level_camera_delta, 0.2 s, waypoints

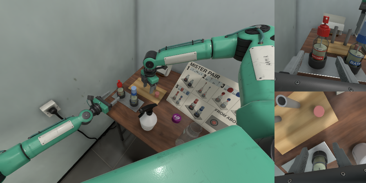R 69 540 486, 0 100 0, 53 0 -85, 56. L -156 585 462, 58 13 80, 81 0 -58, 73. Base. Head -18 49. Camera 667, 0 76 65, 100 0 0

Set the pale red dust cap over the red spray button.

R538525515501482500500 L500500500 B500500500
